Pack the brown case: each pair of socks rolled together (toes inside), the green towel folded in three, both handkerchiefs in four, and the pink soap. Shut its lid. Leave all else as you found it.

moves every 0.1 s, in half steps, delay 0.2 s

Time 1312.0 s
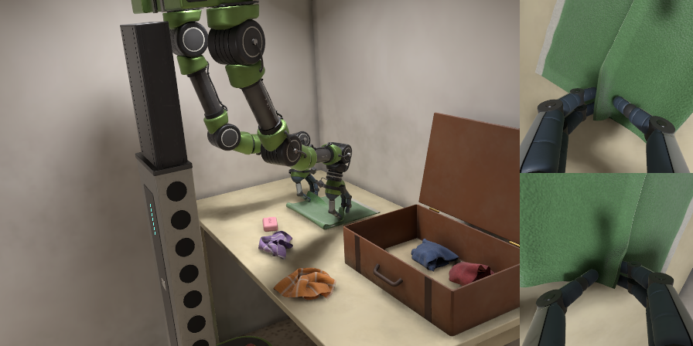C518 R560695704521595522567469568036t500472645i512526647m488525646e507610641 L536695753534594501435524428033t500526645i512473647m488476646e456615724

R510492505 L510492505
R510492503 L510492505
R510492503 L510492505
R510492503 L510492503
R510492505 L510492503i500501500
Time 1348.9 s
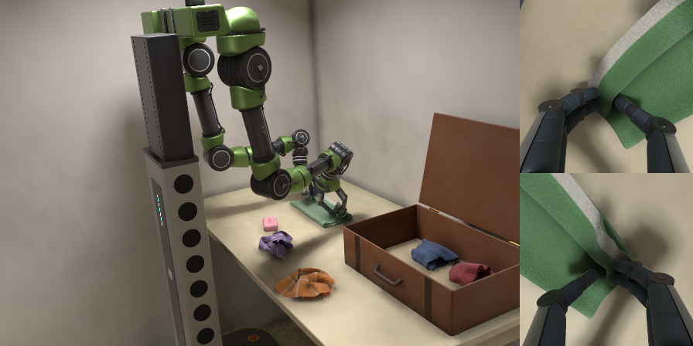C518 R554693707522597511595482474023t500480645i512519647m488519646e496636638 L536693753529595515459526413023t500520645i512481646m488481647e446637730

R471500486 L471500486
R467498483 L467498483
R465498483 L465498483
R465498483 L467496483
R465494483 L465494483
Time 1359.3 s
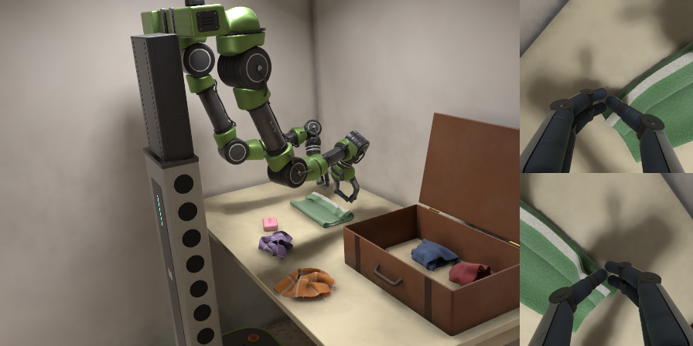C518 R569687718513598513595491470009t500486645i512512647m488514646e513630651 L551686759524597507473514405010t500514646i512487647m488488647e463633738

R489500515503512536500t500497500 L502496496466472519500m500495500
R491500515503512536500 L502496496466472517500
R491500515503512536500 L502498496466474517500
R489502515503510536500 L502500498464474517500
R489502515503510536500 L504500498464474517500
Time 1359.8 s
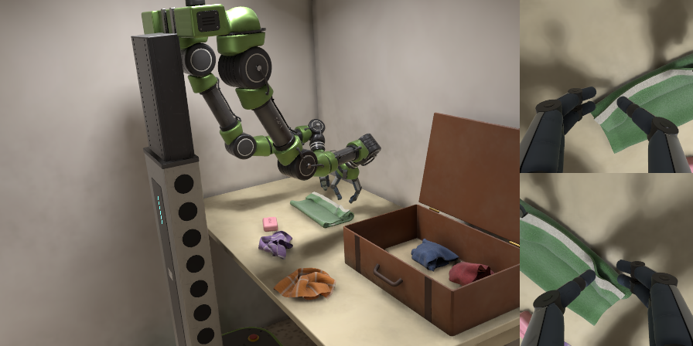C518 R566687722489598514591516462030t500476645i512523647m488523647e521625655 L551686758512598487492488401030t500524646i512477647m488477647e470630744

R491502515503510534500 L502500498466474517500
R489508511502508524500 L500498496477480512500
R488514505 L498500496
R486518499 L498500498
R484518497
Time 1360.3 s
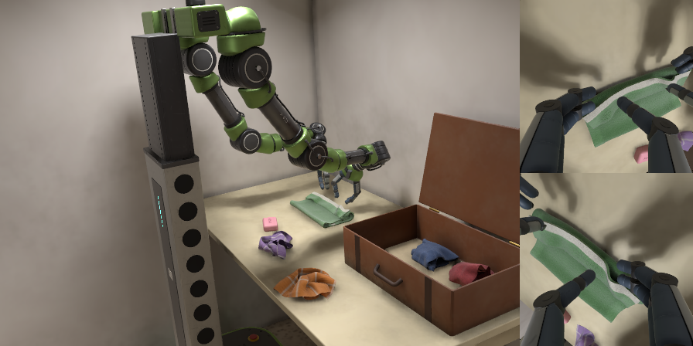C518 R564688725468593517583536457030t500476645i512523647m488523647e528620659 L552687758505594467511467406030t500524646i512477647m488477647e473627749

R480514494 L498500498
R475508490
R471502488
R467500485
R467500485 L498500498
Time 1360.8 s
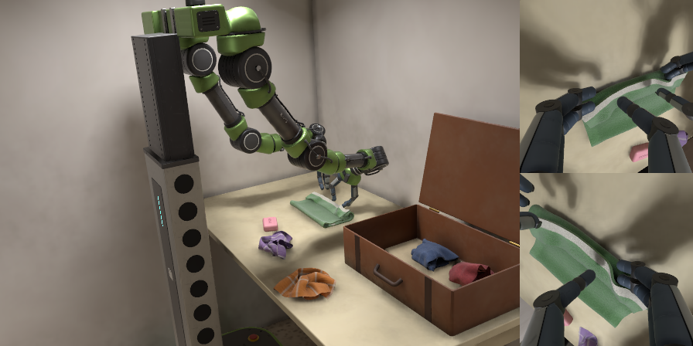C518 R561691724467593517582537457030t500476645i512523647m488523647e527621658 L552687757505594466512466407030t500524646i512477647m488477647e473627749

R467500485
R477500488
R487498493
hold
hold
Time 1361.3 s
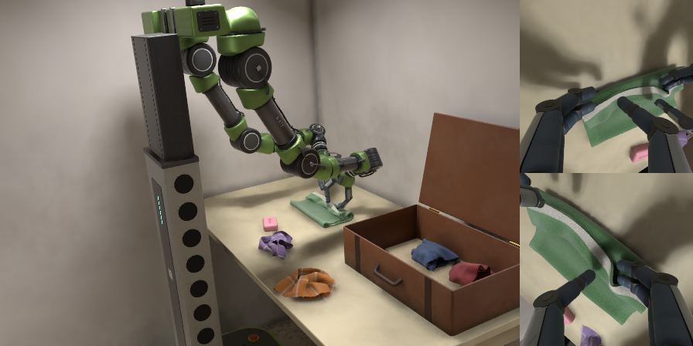C518 R555692722467593517582537457030t500476645i512523647m488523647e520626654 L552687757505594466512466407030t500524646i512477647m488477647e473627749

hold
hold
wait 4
L498506502
R498500498 L498514504
R496500498 L498520506
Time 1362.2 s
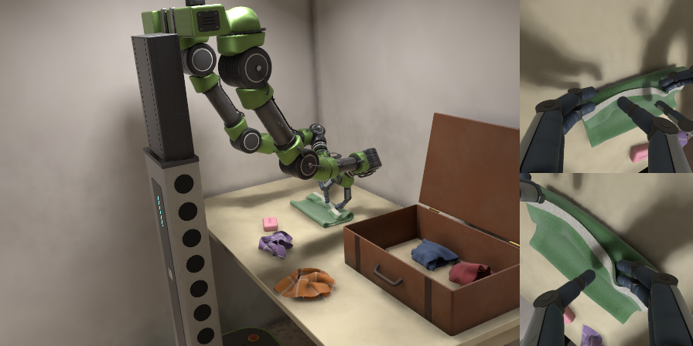C518 R555692721467593517582537457030t500476645i512523647m488523647e520626654 L552687757505594466512466407030t500524646i512477647m488477647e474627749

L496522506
R492498497 L488516499
R490498497 L481508490
R488498495 L475502484
R488500495 L475500482
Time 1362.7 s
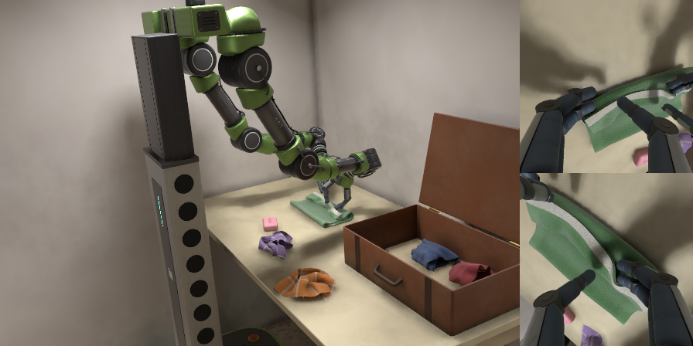C518 R554692721467593517582537457030t500476645i512523647m488523647e519627653 L551691758505594466512466407030t500524646i512477647m488477647e473627749

R488500495 L473500482
R488500497 L473500484
R488498497 L473498484
R488498497 L473500484
R485498493 L473500482
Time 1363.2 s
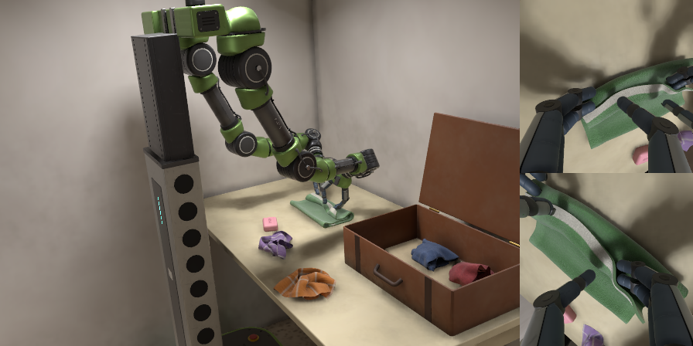C518 R552692721467593517582537457030t500476645i512523647m488523647e517628652 L546691755505594466512466407030t500524646i512477647m488477647e468630746

R481500490 L474500480
R477500488 L474500480
R475500490 L474500480
R475500490 L473500482
R475500490 L473502482
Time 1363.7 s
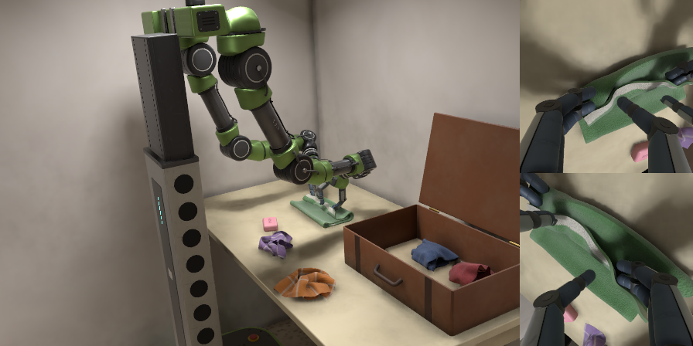C518 R548692719467593517582537457030t500476645i512523647m488523647e514630650 L541692751505594466512466407030t500524646i512477647m488477647e462633742

R477500488 L473500482
R475500488 L474500480
R475498488 L471500482
R475498488 L471500482
R477498488 L471500482
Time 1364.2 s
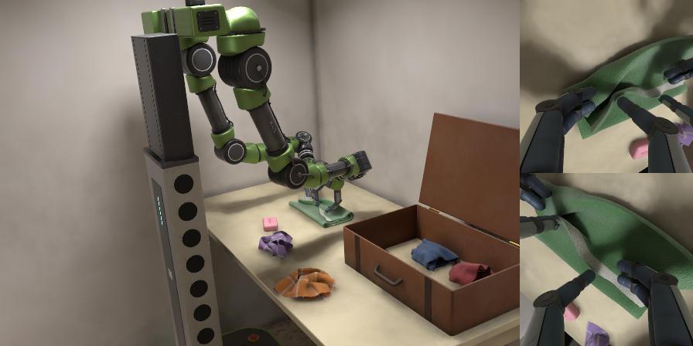C518 R544692717467593517582537457030t500476645i512523647m488523647e510631648 L536692748505594466512466407030t500524646i512477647m488477647e458634739

R477498488 L473498484
R477498488 L471500484
R477498488 L473498484
R483492491500504498500 L477492486502500502500
R487484491498510496500 L485482489504500500500
